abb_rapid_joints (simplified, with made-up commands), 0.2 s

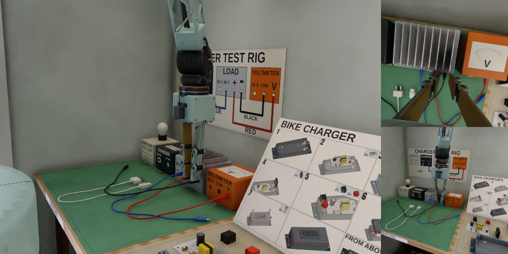R joints 55 53 100 0 27 35, 488 -654 74, 0 0 -100, -100 -1 0, 30. Torso joints 230. Camera -359 -100 398, 83 -53 -18, -54 -84 2
MoveAbsJ [55.0,53.1,100.2,0.1,26.5,34.5], v10, fine, tool0;
g_MoveTo 30.1;
Set_torso [230.3];

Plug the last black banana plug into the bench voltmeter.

MoveAbsJ [52.6,52.6,98.3,-0.2,29.0,34.4], v200, fine, tool0;
